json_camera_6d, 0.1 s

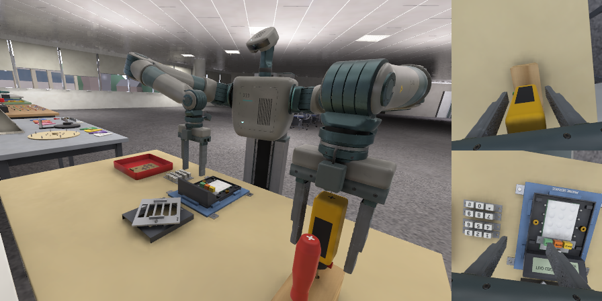R -124 72 803, -5 96 27, 77 21 -60, 82. L 161 164 353, -5 96 27, 73 22 -64, 77. Base. Camera 376, 5 -96 -27
{"right": {"position": [-0.124, 0.072, 0.803], "rotation": [0.634, -0.175, 0.753, 0.772, 0.208, -0.601], "gripper": 0.082}, "left": {"position": [0.161, 0.164, 0.353], "rotation": [0.677, -0.168, 0.717, 0.734, 0.223, -0.641], "gripper": 0.077}, "base": [0.000, 0.000, 0.000]}

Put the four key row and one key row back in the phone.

{"right": {"position": [-0.172, 0.066, 0.842], "rotation": [0.634, -0.178, 0.752, 0.771, 0.212, -0.600], "gripper": 0.082}, "left": {"position": [0.162, 0.164, 0.353], "rotation": [0.677, -0.167, 0.717, 0.734, 0.223, -0.641], "gripper": 0.077}, "base": [0.000, 0.000, 0.000]}
